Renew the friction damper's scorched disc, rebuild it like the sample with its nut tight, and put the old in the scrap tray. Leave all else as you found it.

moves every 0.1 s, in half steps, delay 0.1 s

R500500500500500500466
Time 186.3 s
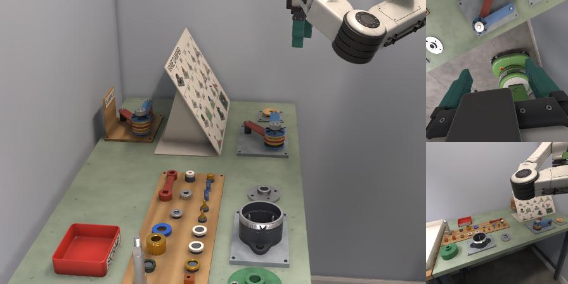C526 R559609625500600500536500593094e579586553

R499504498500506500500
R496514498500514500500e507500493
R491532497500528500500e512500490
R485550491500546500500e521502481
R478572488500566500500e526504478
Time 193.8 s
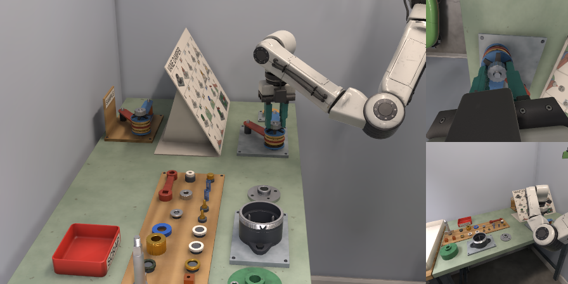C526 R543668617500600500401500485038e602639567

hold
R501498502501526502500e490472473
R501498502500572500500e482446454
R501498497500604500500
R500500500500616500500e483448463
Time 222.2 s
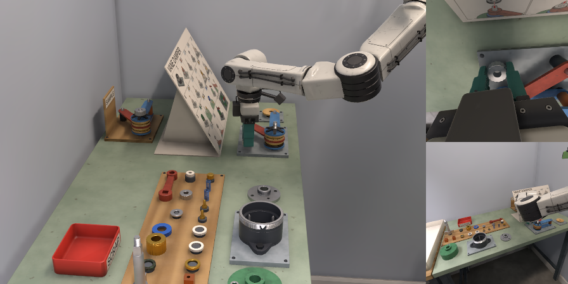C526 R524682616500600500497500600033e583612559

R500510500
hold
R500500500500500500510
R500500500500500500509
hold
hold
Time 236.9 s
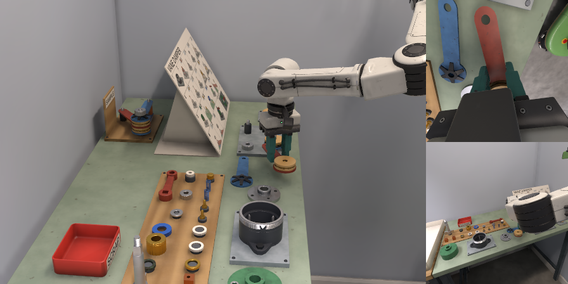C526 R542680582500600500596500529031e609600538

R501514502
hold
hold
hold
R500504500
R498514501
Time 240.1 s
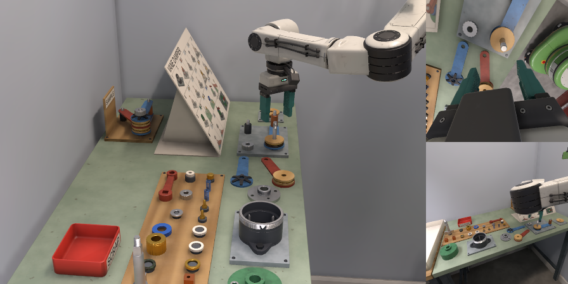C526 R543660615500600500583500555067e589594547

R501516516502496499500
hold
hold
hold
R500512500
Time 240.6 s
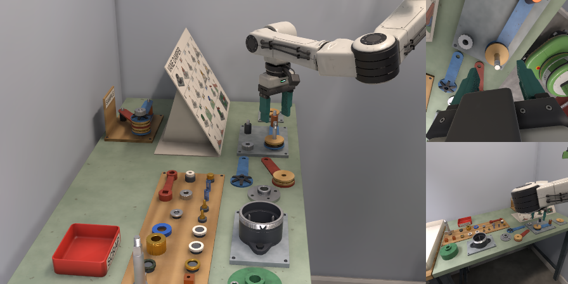C526 R543662617500600500583500556067e588596548

R500528500
R502550499
R502562499
R501562502
R500550500
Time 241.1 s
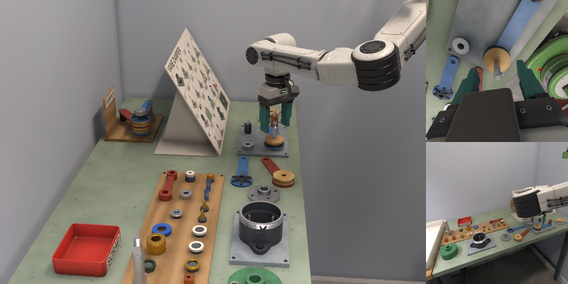C526 R543675617500600501583499556067e590604550

R500530500498500501500
R500514500
R500506500
R500502500500500500460
R500498500500500500460
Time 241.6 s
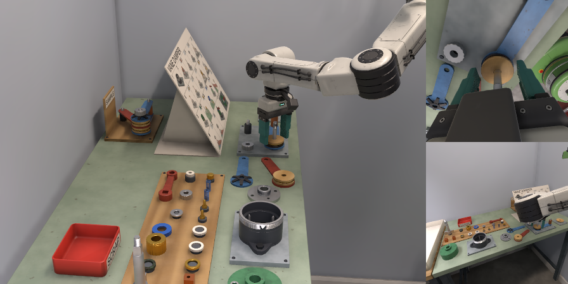C526 R543679617500600500583500557067e590606550

R500498500500500500460
hold
R502500499500500500460
R502500499500500500490
R500498500500500500490
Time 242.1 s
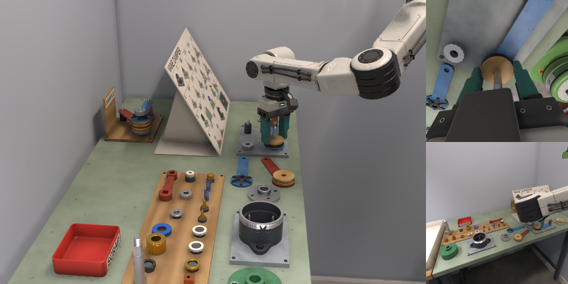C526 R543679617500600500583500556055e590606550

R500494500500500500490e496490498
R500486500
R500472500
R500460500
R502452499
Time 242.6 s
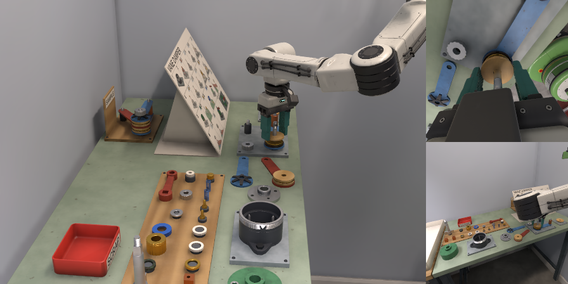C526 R543674617500600500582500557055e589603549

R500446500
R500444500
R496446498
R474454481
R444464465e488470500
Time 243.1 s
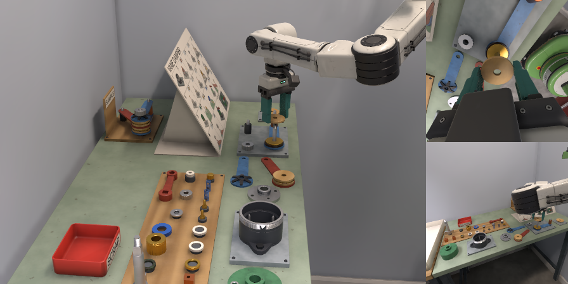C526 R541660615500600500583500557055e588596548

R416478447e483476506
R398490438e477482512
R389498432e471490521
R389504432e467492526
R396524436e464502533
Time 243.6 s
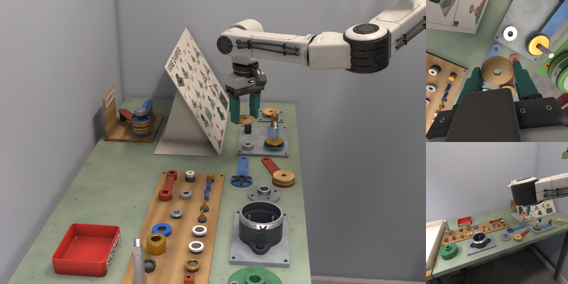C526 R514658599501600500583499556055e581591552

R408550443
R439584461
R470604479
R490590492
R497560499
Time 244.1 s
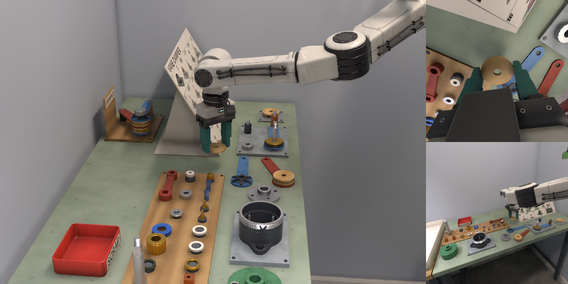C526 R500677590501600500582499557055e575601562

R501530502
hold
hold
hold
R500508500
R500518500e498502504
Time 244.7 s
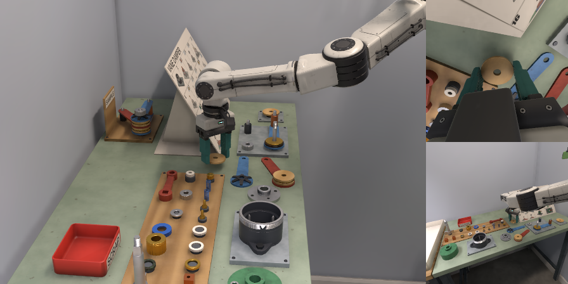C526 R500681591500600500583500556055e575603563

R501526502
R501526502
R501520502
R500510500
hold
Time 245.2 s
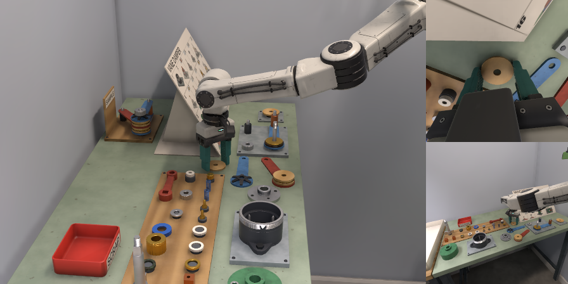C526 R500687591500600500582500557055e575606564

R500500500500500500510
R500498500500500500509
hold
hold
hold
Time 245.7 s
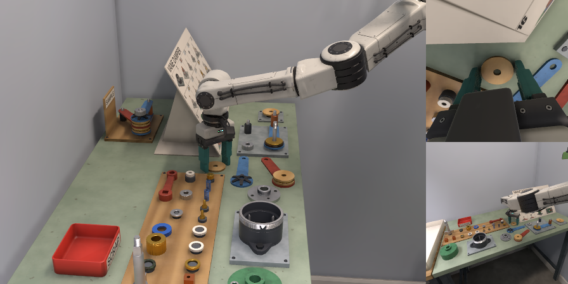C526 R500687591500600500583500557064e575606564

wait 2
R501494502
R501486502
R500472500
R500456500500500500490
R500430500
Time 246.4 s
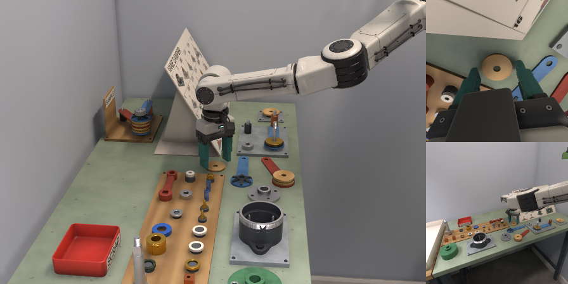C526 R500682591500600500583500556064e575603563

R506406501e505452475
R525396512e511444466
R548402531e523450461
R577436548e532470460
R599468560e538492463
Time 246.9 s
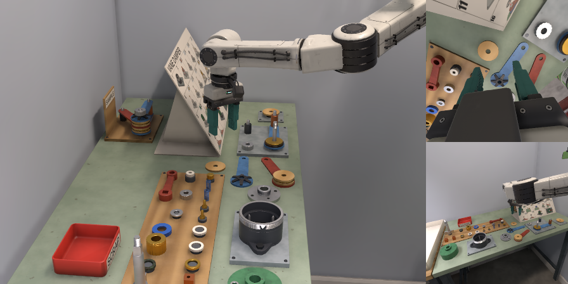C526 R510658597499600500583501556054e580591554

R610492567e537504469
R610498569e531510478
R607508569e523514485
R598514563e516518492
R572520544e511520498
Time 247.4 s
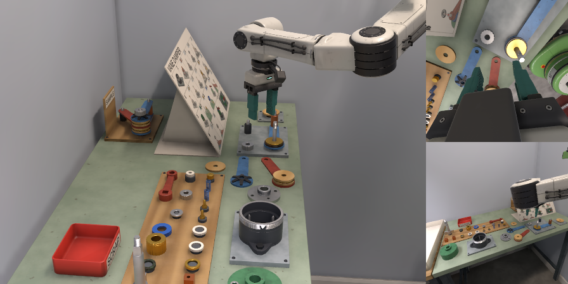C526 R539659615499600500583501556054e587593548

R541524526e506520501
R518518512e503512501
hold
hold
hold
hold
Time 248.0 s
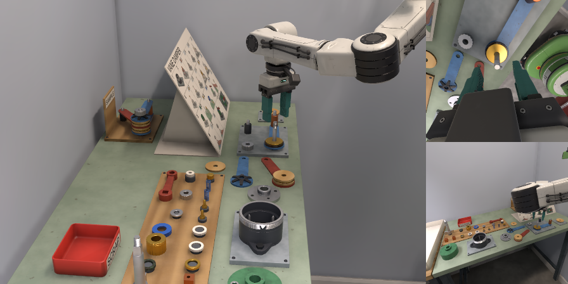C526 R543662617500600500583500557054e588596548

hold
R500502500
hold
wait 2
R500512500
R500530500
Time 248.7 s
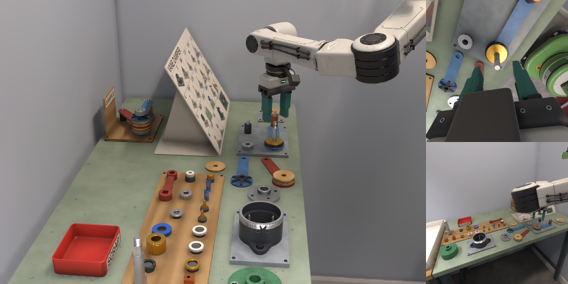C526 R543663617500600500583500556054e588597548

R500552500
R500564500
R501564502
R500552500
R500532500
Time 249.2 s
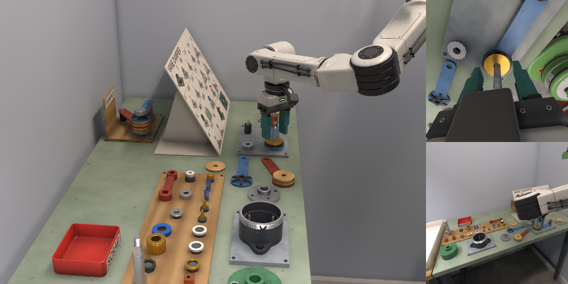C526 R543678617500600500583500556054e590605550

R500516500
hold
R500500500
R500500500500500500460
R500500500500500500460
R502498499500500500460
hold
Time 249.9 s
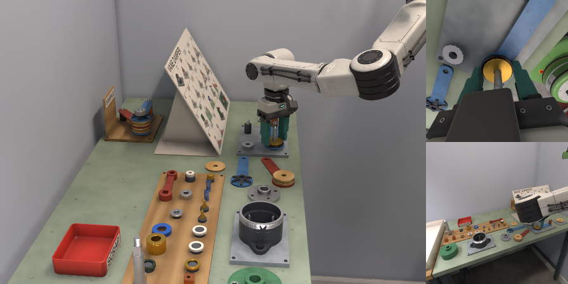C526 R543680617500600500583500556050e590606551

R500498500500500500460
R500500500500500500490
R500500500500500500490
R500500500500500500490
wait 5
R500492500
R500484500e497484495
R500470500
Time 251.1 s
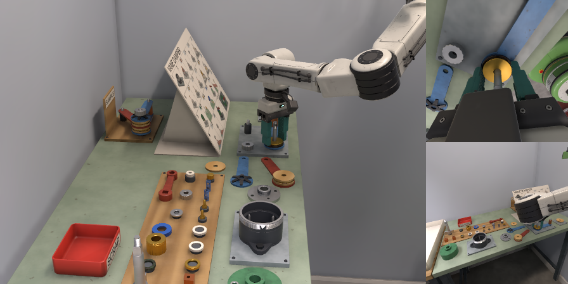C526 R543679617500600500583500557049e590605550

R500458500
R500448500
R500444500
R500442500
R498444504
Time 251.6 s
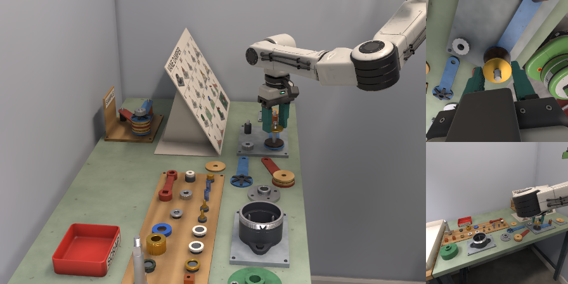C526 R543666617500600500583500556049e588598548

R480452520
R457464540e451478532
R437496558e435492554
R433532565
R449572550
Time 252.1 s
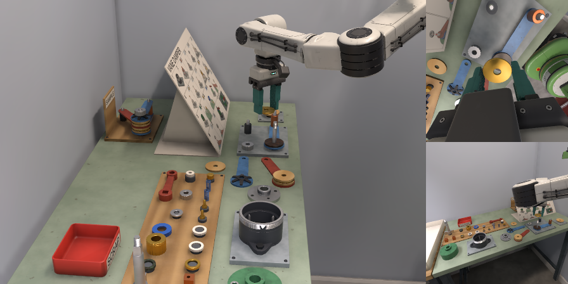C526 R533660626501600500583500556049e576596559

R474594526
R491582508
R498556501
R501526497
R502508499
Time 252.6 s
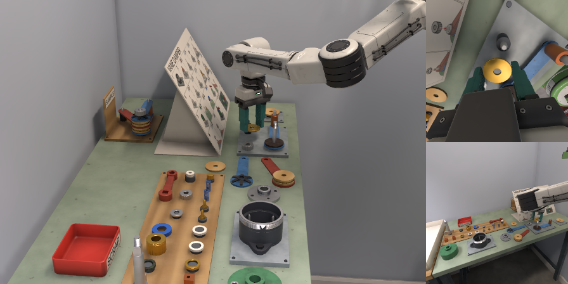C526 R528679631500600500583500556049e575606565

hold
hold
hold
R500508500e498498501
R500518500e499504503
R500524500e501510504
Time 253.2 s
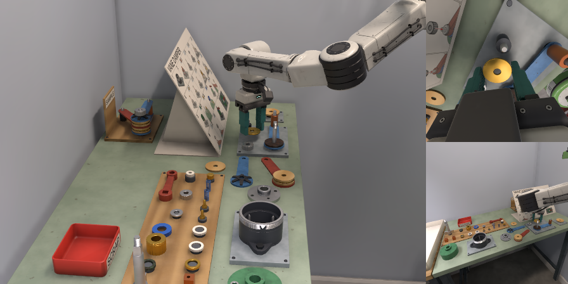C526 R528680631500600500583500556049e575606565

R500526500e502512503
R500520500
R501510502
hold
R500500500500498500510
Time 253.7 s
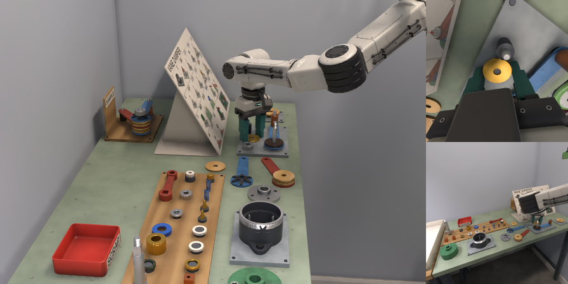C526 R528685631500600500583500556049e575608566

R500500500500498500509
R500500500500500500500
hold
hold
hold
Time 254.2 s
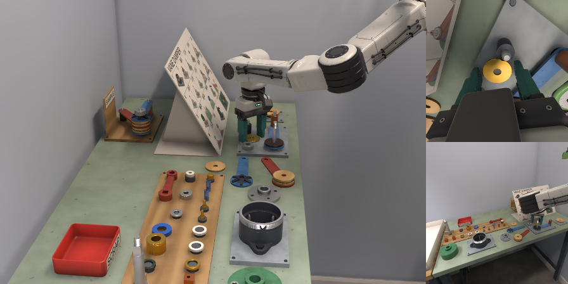C526 R527685631500600500582500557058e575608566

hold
R500492500
R502484499
R502472499
R500458500500500500509
R500434500
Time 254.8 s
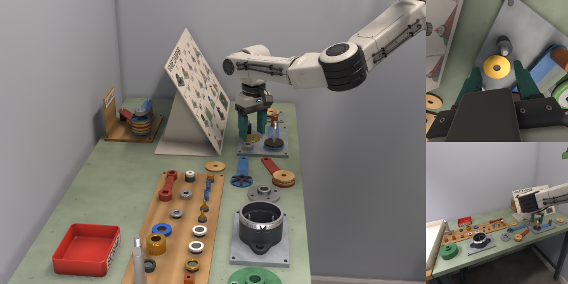C526 R527678631500600500582500557058e575606565

R505412497e495452482
R521402481e509446466
R540410462e529452450
R561446444e554472436
R568486436e567490435
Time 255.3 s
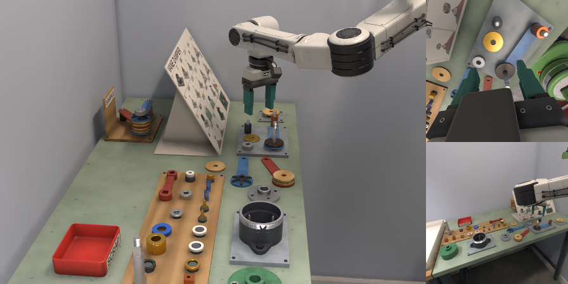C526 R535658624499600500582500557067e580594554

R554516451
R530524473
R511518491
hold
R500502500
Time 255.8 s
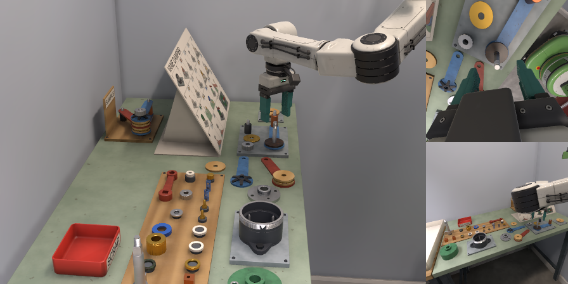C526 R543662617500600500582500557067e588596548

hold
hold
R500514500
R500534500
R500556500
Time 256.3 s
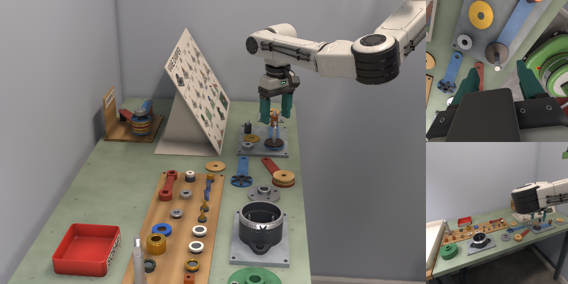C526 R543666617500600500582500557067e588598548

R500568500
R501566502
R501556502
R500536500
R500518500
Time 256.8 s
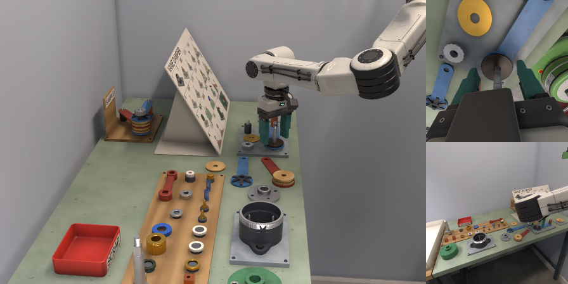C526 R543681617500600500582500557067e590607551

hold
hold
R500498500500500500460
R502498499500500500460
R502500499500500500460
R500500500500500500460
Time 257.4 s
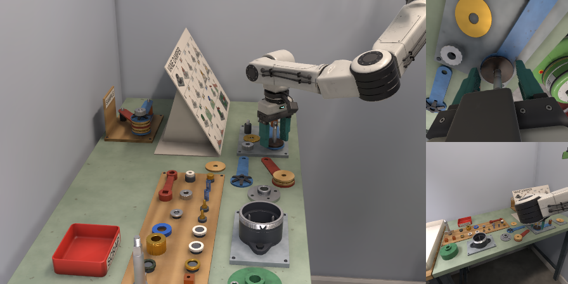C526 R543681617500600500582500557055e590607551

R500500500500500500460
R500500500500500500490
R500500500500500500490
R500500500500500500490
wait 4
R501492502e496490498
R501484502
R500468500
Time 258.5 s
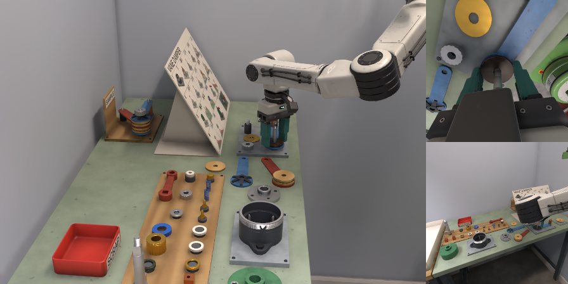C526 R543680617500600500582500557055e590606550

R500454500
R500444500
R500440500
R500440500
R496444498500498500500
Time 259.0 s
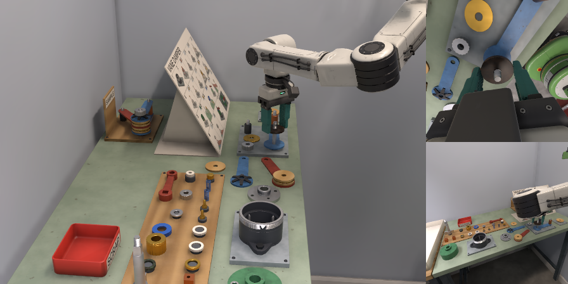C526 R543667617500600500582500557055e589599549

R476452485500492500500e494468494
R448462467500484500500e490472499
R418478448500474500500e488480503
R401492436500466500500e482492512
R390496431500464500500e476494518
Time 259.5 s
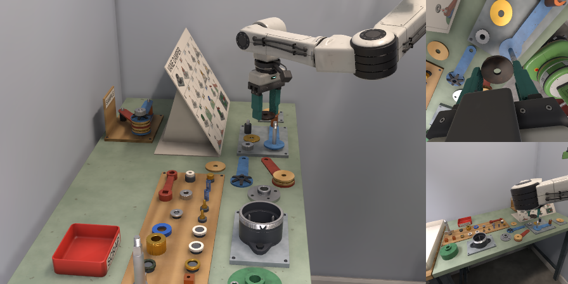C526 R527658607501600500571500571055e585593549

R390500431500464500500e469494525
R390500431499464503500e461494532
R390500431499464503500e457494540
R394500433498466501500e449490550
R402502437498470501500e444488558
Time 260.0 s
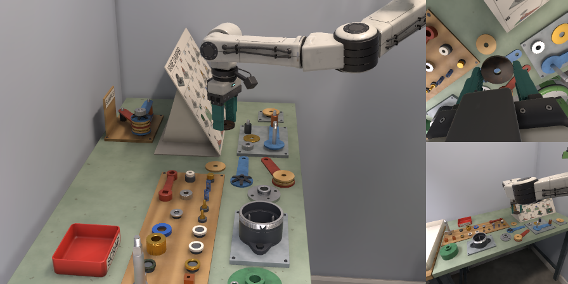C526 R501657591501600501547499588055e574591559

R426500453498476504500
R454500470498484504500
R479500485498492501500
R492500495
hold
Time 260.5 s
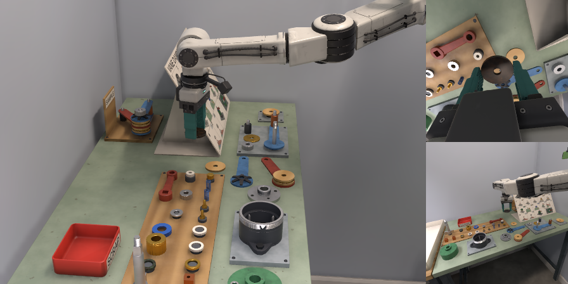C526 R487658582500600500532500595055e567590567

hold
R500500500
B501504500
B501510500
B502517500
B504525500
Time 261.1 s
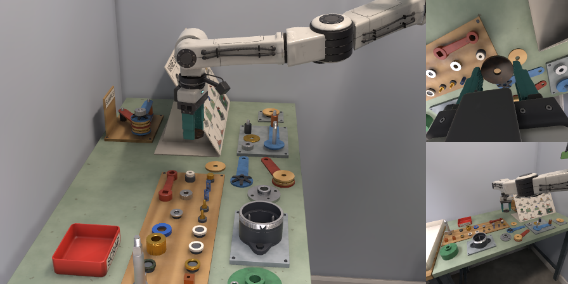C526 R485658578500600500532500595055e565590564

B505531500
B505537499
B506542499
B507547500
B507551500
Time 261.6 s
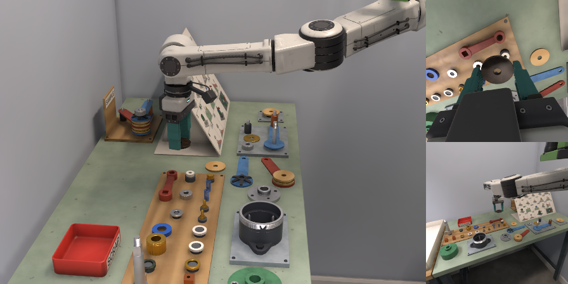C526 R474658559500600500532500595055e554590545

B507554500
B508556500
B508557499
B508557499
B508557500
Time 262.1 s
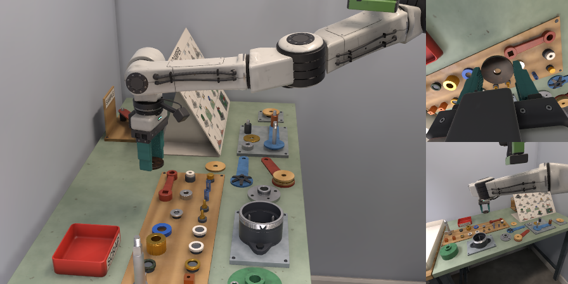C526 R460658535500600500533500594055e539590517

B508556500
B508554500
B507550500
B507546499
B506541499
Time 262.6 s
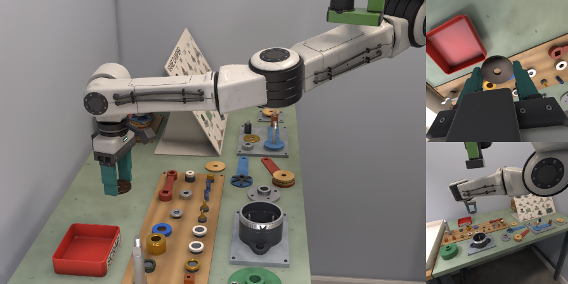C526 R444658506500600500533500594055e524590492

B505536500
B504530500
B503523500
B502517500
B502510500
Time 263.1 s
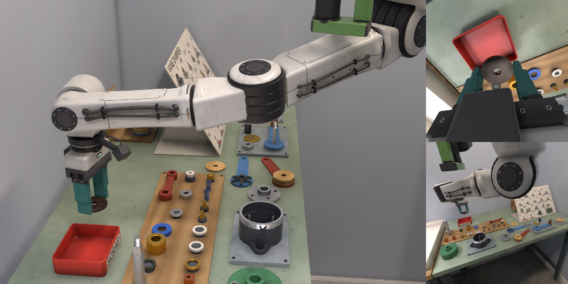C526 R436658493500600500533500594055e517590478

hold
hold
hold
hold
hold
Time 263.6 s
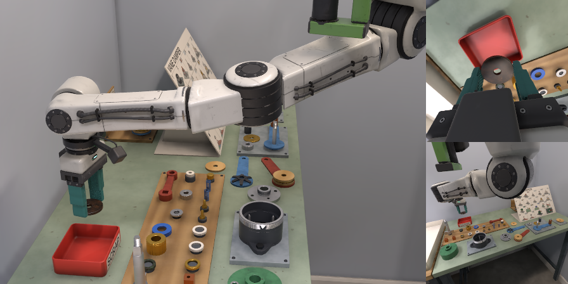C526 R435658492500600500533500594055e516590478

R496512498
R491530497
R485556495
R484574494
R489584495
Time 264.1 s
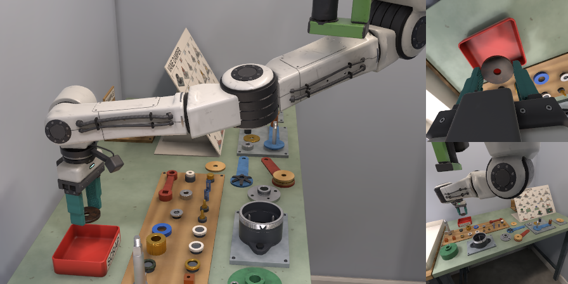C526 R433666491501600500533499594055e513595484

R496582498
R500572500
R501556502
R500534500
R499516498
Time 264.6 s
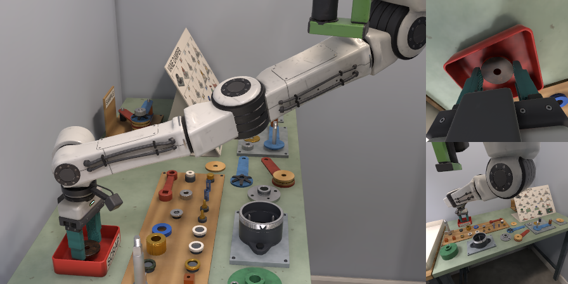C526 R432685491500600500533500594055e511603493

R500504500
R500500500500500500510
R500500500500500500507
hold
hold
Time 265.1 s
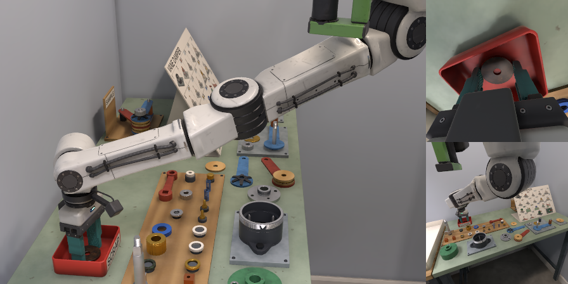C526 R432686491500600500533500594055e511604494

hold
hold
R502496499
R502482499
R500462500
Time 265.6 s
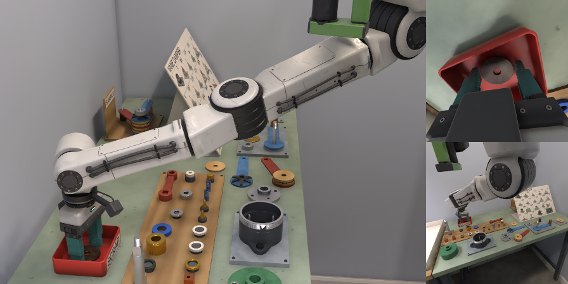C526 R432686491500600500533500594062e512603492

R500438500
R501420502500500500506e513458458
R507408510e514454455
R518408524500504500500e519458452
R540426550500508500500e525468447
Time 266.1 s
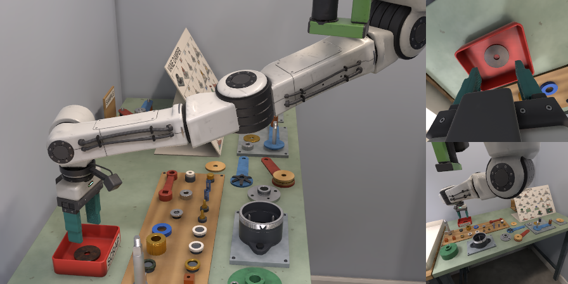C526 R434664493499600500534500594064e515594481

R561448577502510499500e532484450
R572474594502512499500e526498464
R576492601502514499500e518502476
R577500603501516497500e513506487
R577502603501514497500
